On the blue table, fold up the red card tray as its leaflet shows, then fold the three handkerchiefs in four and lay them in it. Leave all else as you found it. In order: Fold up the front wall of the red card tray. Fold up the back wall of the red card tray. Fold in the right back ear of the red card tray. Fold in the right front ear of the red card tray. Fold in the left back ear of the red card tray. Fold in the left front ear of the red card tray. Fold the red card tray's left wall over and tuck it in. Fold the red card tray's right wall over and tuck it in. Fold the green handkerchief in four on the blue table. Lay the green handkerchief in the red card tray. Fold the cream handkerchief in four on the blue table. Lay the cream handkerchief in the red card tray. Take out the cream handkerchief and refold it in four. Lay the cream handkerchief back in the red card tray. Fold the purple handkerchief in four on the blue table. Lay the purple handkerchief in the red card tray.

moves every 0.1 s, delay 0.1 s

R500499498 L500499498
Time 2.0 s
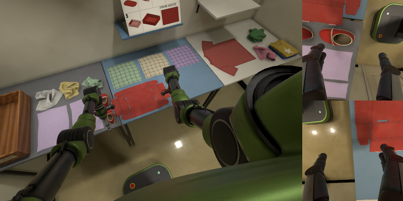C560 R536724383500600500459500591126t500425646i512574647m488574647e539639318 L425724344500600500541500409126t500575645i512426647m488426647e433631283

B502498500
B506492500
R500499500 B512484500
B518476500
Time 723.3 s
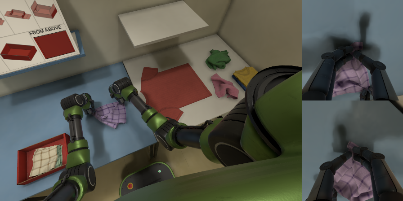C560 R448705370500600500585500447000t500491646i512507646m488507647e520647296 L406705353500600500504500600000t500510645i512494647m488495647e434649253

Rt500506500i500495500m500495500 Li500505500m500505500
Rt500501499i500494500m500494500 Lt500499500i500503500m500501500
Ri500493499m500494499 Lt500489496i500506497m500506497
Rt500514494i500491496m500490496 Lt500479490i500513492m500513492
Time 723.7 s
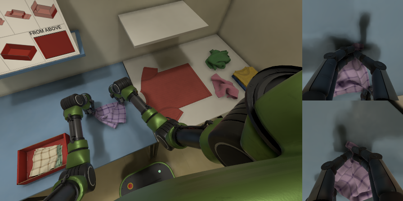C560 R448705370500600500585500447000t500489647i512504648m488504648e520647296 L406705353500600500504500600000t500510645i512497647m488498647e434649254

Rt500524488i500485492m500485492 L500503499t500473485i500519489m500519489
R501503499t500531482i500480488m500480488 Li500518490
Lt500476486
hold
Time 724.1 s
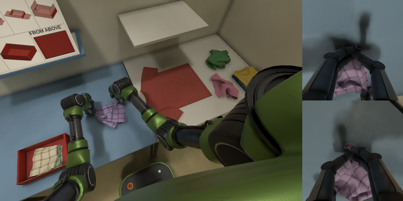C560 R448705370500600500585500447000t500493645i512504647m488503646e520647296 L407705353500600500504500600000t500508644i512498646m488500646e434649253

Rt500527484
R503503499
hold
L500503498
hold
hold
hold
R502504499
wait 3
L500502499
R503503499
hold
hold
R503501500 L500500498
R502498500 L500496498
R502492500 L500491498
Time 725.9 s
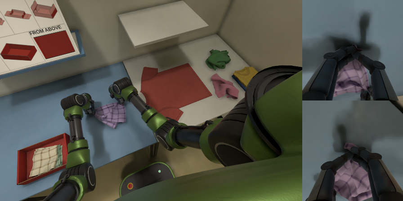C560 R448705370500600500585500447000t500493645i512504647m488503646e521647296 L407705352500600500504500600000t500508644i512498646m488500645e434649253

R502486500 L500485499
R501480499 L500480498
R501478499 L501477498
R501476500 L501476498
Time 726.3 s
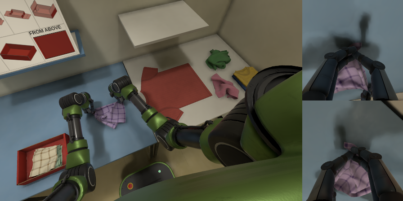C560 R449700369500600500585500447000t500493645i512504647m488503646e521647295 L407700352500600499504500600000t500507644i512500645m488500645e434649253

R501476500 L501476498
R501476501 L500476499
R500476500 L500476498
R501478500 L500477498
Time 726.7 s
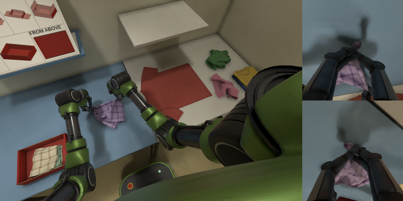C560 R449692370500600500585500447000t500493645i512504647m488503646e520647296 L407692352500600500504500600000t500507644i512500645m488500645e434649253

R501481500 L501480498
R501485500 L501484499
R501489500 L501488499
R501493500
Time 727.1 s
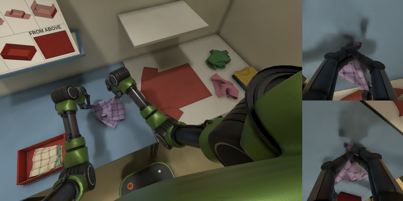C560 R449686370500600500585500447000t500493645i512504647m488503646e520646297 L407686351500600499504501600000t500507644i512500645m488500645e434649254

hold
hold
hold
hold
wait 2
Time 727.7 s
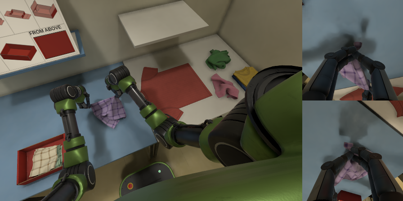C560 R449685370500600500585500447000t500493645i512504647m488503646e519646297 L407685351500600499504501600000t500507644i512500645m488500645e434648254

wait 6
R501496499 L500496499
R501492499 L500492499
R500486499 L500486499
R500481499 L500481499
R501476499 L500476499
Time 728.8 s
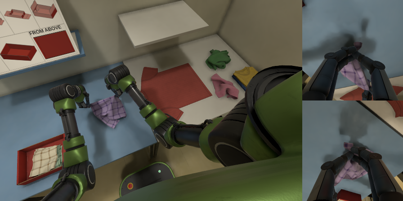C560 R449683370500600500585500447000t500493645i512504647m488503646e519646297 L407683351500600499504501600000t500507644i512500645m488500645e434648254

R501473499 L500472499
R501471499 L501471499
R501470499 L501470499
R501470499 L501470499
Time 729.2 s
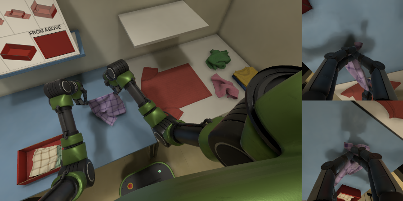C560 R448673370500600500585500447000t500493645i512504647m488503646e517645299 L407672351500600500504500600000t500507644i512500645m488500645e433647257

R501470499 L501470498
R501470499499500500500 L501470498
R501470499 L501470498
R501470499 L500470499
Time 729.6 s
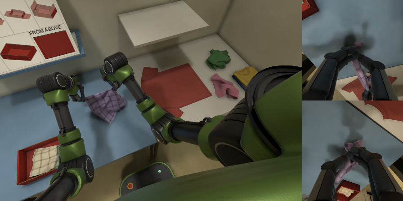C560 R448664370500600500585500447000t500493645i512504647m488503646e516643301 L407663351500600500504500600000t500507644i512500645m488500645e432646260

R502471498 L500470499
R501470499 L500470499
R501471499 L501470498
R501472499 L501472498
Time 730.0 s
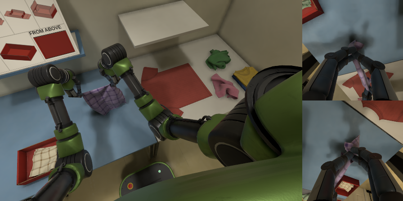C560 R449652369500600499585500447000t500493645i512504647m488503646e512640305 L407652351500600499504500600000t500507644i512500645m488500645e430643265

R501475499 L501475499
R501481499 L501481499
R501486499 L501486499
R501492499 L501492499
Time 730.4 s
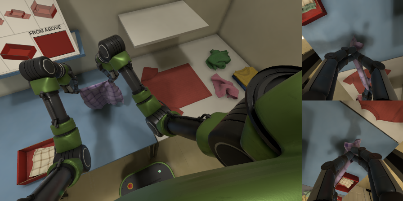C560 R449644369500600499585500447000t500493645i512504647m488503646e510638307 L408644351500600500504500600000t500507644i512500645m488500645e429641269

R501496499
hold
hold
hold
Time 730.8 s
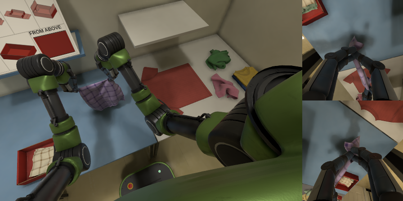C560 R449643369500600499585499447000t500493645i512504647m488503646e510638308 L408643351500600499504501600000t500507644i512500645m488500645e429640269

hold
hold
hold
hold
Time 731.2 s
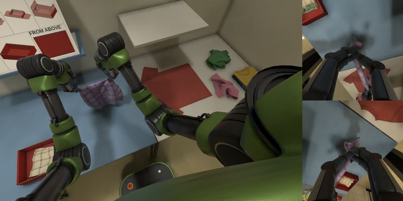C560 R449643369500600499585499447000t500493645i512504647m488503646e510638308 L408643351500600499504501600000t500507644i512500645m488500645e429640269

hold
hold
hold
hold
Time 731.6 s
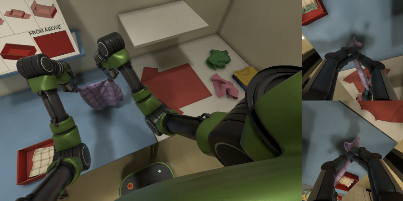C560 R449643369500600499585499447000t500493645i512504647m488503646e510638308 L408643351500600499504501600000t500507644i512500645m488500645e429640269

hold
hold
hold
hold
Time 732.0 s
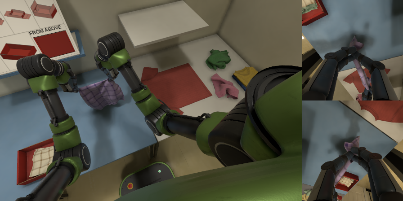C560 R449643369500600499585499447000t500493645i512504647m488503646e510638308 L408643351500600499504501600000t500507644i512500645m488500645e429640269

hold
hold
hold
hold
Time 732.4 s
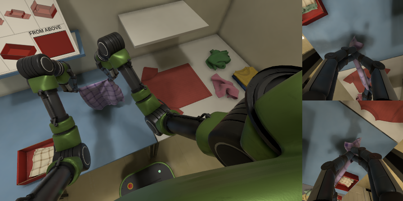C560 R449643369500600499585499447000t500493645i512504647m488503646e510638308 L408643351500600499504501600000t500507644i512500645m488500645e429640269

hold
hold
hold
hold
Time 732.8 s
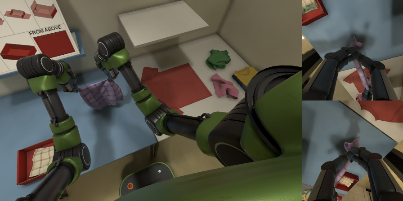C560 R449643369500600499585499447000t500493645i512504647m488503646e510638308 L408643351500600499504501600000t500507644i512500645m488500645e429640269

hold
hold
hold
hold
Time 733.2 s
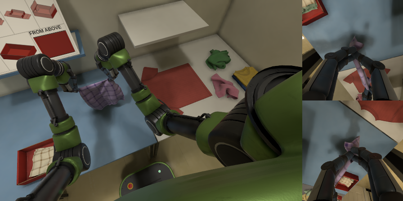C560 R449643369500600499585499447000t500493645i512504647m488503646e510638308 L408643351500600499504501600000t500507644i512500645m488500645e429640269

hold
hold
hold
hold
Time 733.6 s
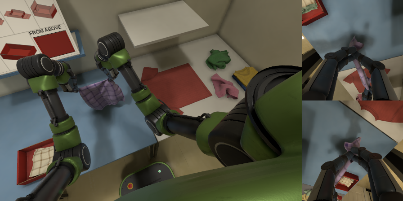C560 R449643369500600499585499447000t500493645i512504647m488503646e510638308 L408643351500600499504501600000t500507644i512500645m488500645e429640269

hold
hold
hold
hold
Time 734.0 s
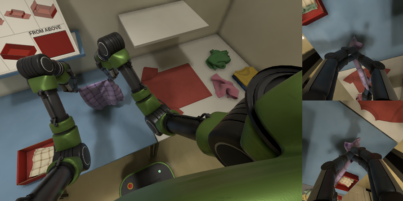C560 R449643369500600499585499447000t500493645i512504647m488503646e510638308 L408643351500600499504501600000t500507644i512500645m488500645e429640269

hold
hold
hold
hold
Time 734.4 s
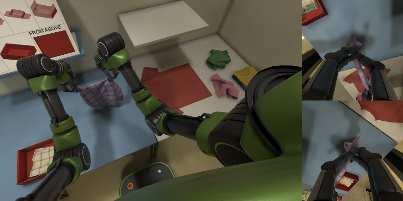C560 R449643369500600499585499447000t500493645i512504647m488503646e510638308 L408643351500600499504501600000t500507644i512500645m488500645e429640269

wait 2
R501499500 L500499500
R500499501 L499499501 B498500500
R499499503 L498499503 B496500500
R499499504 L498499504 B494500500
R498498506 L498499506 B493500500
R497499508 L497499508 B491500500
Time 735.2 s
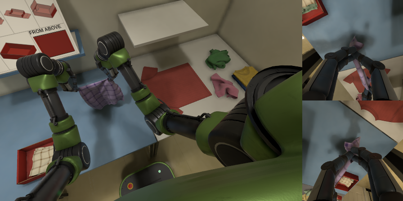C560 R448643370500600499585499447000t500493645i512504647m488503646e510637308 L407643352500600499504501600000t500507644i512500645m488500645e429640270

R496499511 L496499510 B490500500
R496500512 L495499511 B489500500
R495499513 L494499512 B488500500
R494499514 L494499514 B486500500
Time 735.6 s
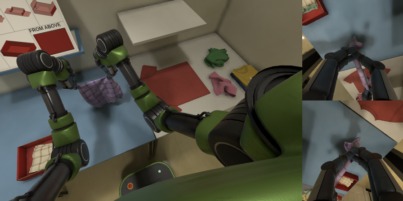C560 R446643375500600499585499447000t500493645i512504647m488503646e508635311 L405643356500600499504501600000t500507644i512500645m488500645e427637273

R494499515 L493499515 B486500500
R494499515 L493499515 B485500500
R493499517 L493499516 B484500500
R493499517 L492499517 B484500500
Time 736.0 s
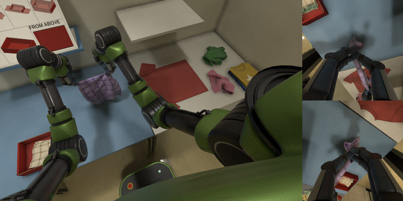C560 R444643380500600499585499447000t500493645i512504647m488503646e506631314 L403643361500600499504501600000t500507644i512500645m488500645e426634276

R493498517 L492499517 B484500500
R493500518 L492499518 B484500500
R493499518 L492499518 B484500500
R493499517 L493499517 B484500500
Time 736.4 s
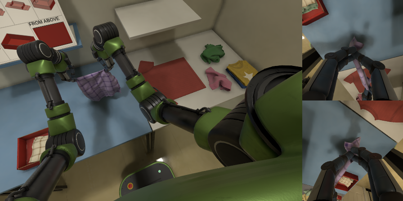C560 R441643387501600499585499447000t500493645i512504647m488503646e504627318 L400643368500600499504501600000t500507644i512500645m488500645e424630281

R493499517 L493499516 B484500500
R493499516 L493499515 B485500500
R494499515 L493499515 B486500500
R494499514 L493499515 B487500500
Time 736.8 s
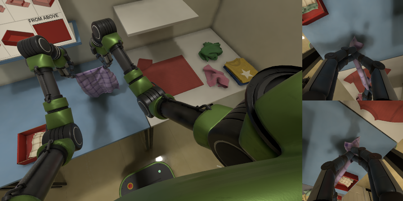C560 R438643393500600499585499447000t500493645i512504647m488503646e502622322 L397643374500600499504501600000t500507644i512500645m488500645e422626285

R495500513 L494499513 B488500500
R495499512 L495498512 B489500500
R496499511 L496499510 B490500500
R497499509 L496499509 B492500500
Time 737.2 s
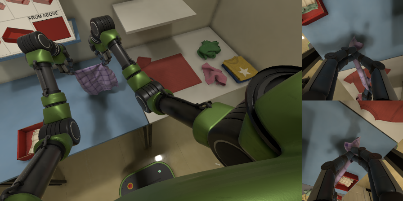C560 R436643398500600499585499447000t500493645i512504647m488503646e500619325 L395643379500600499504501600000t500507644i512500645m488500645e421623288

R498499507 L497499507 B494500500
R498500505 L497499505 B495500500
R499499504 L498499504 B496500500
R500499502
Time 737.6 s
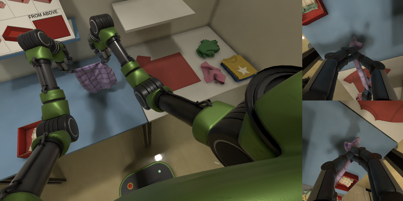C560 R435643400500600499585499447000t500493645i512504647m488503646e499616327 L393643382500600499504501600000t500507644i512500645m488500645e420621290

hold
R501499500
hold
hold
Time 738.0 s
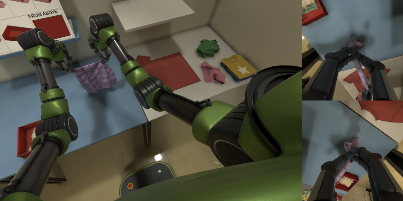C560 R434643401500600499585499447000t500493645i512504647m488503646e499616327 L393643382500600499504501600000t500507644i512500645m488500645e420620290

hold
hold
hold
hold
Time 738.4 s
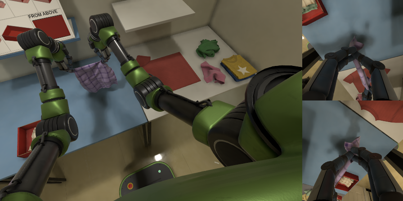C560 R434643401500600499585499447000t500493645i512504647m488503646e499616327 L393642382500600499504501600000t500507644i512500645m488500645e420620290

hold
hold
hold
R501502498 L501502498
R502506496 L502506497
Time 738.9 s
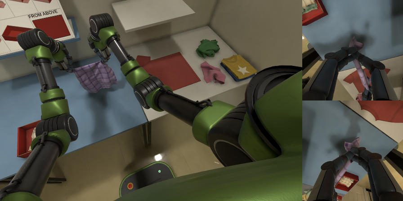C560 R434643401500600499585499447000t500493645i512504647m488503646e499616327 L393643382500600499504501600000t500507644i512500645m488500645e420621290

R503512494 L503512495
R504516492 L503516492501500500500
R506519488501500500500 L505519488
R508520484 L506521484
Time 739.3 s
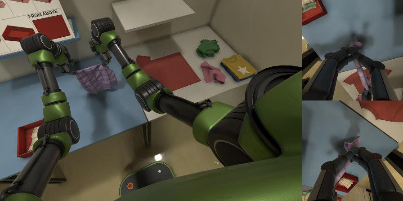C560 R435647399500600499585499447000t500493645i512504647m488503646e500619325 L394647381500600500504500600000t500507644i512500645m488500645e421623288

R509518481 L509519481
R510516478 L510517478
R511515476 L511515476
R512515475 L511514475
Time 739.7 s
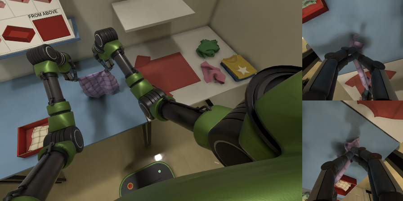C560 R438654393500600500585500447000t500493645i512504647m488503646e504626320 L397654374500600500504500600000t500507644i512500645m488500645e423630282

R512514475 L512514475
R512514475 L512514474
R512514475 L512514474
R512514474 L512514474
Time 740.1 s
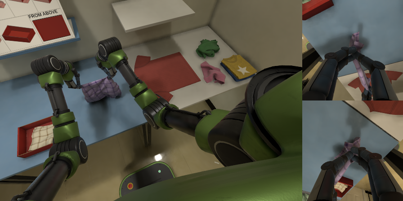C560 R442660383500600500585500447000t500493645i512504647m488503646e509635311 L401660365500600501504499600000t500507644i512500645m488500645e427638272

R512514474 L512514475
R512514475 L512514475
R512514475 L511514475
R512513475 L511513475
